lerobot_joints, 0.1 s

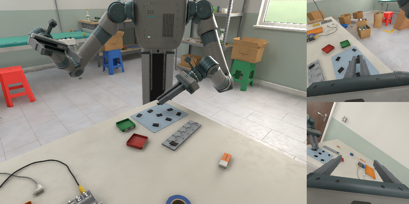R joints 2 41 32 121 -85 65 -55, 558 -400 1065, 76 63 -14, 63 -66 41, 128. L joints 22 20 -28 119 -117 75 -28, 527 -24 855, 19 -82 -55, -97 -23 0, 15. Torso joints 675. Camera 1279 -92 1245, -88 4 -47, 4 100 1
{"right_j1.pos": 1.9, "right_j2.pos": 41.0, "right_j3.pos": 32.4, "right_j4.pos": 120.7, "right_j5.pos": -84.6, "right_j6.pos": 64.8, "right_j7.pos": -55.2, "right_grip.pos": 100, "left_j1.pos": 22.2, "left_j2.pos": 19.9, "left_j3.pos": -28.2, "left_j4.pos": 118.9, "left_j5.pos": -117.0, "left_j6.pos": 75.5, "left_j7.pos": -27.7, "left_grip.pos": 11, "t1.pos": 674.8}

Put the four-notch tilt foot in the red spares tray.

{"right_j1.pos": 1.9, "right_j2.pos": 41.0, "right_j3.pos": 32.4, "right_j4.pos": 120.7, "right_j5.pos": -84.5, "right_j6.pos": 64.8, "right_j7.pos": -55.2, "right_grip.pos": 100, "left_j1.pos": 28.6, "left_j2.pos": 15.2, "left_j3.pos": -29.3, "left_j4.pos": 110.7, "left_j5.pos": -119.2, "left_j6.pos": 75.4, "left_j7.pos": -27.7, "left_grip.pos": 0, "t1.pos": 675.2}
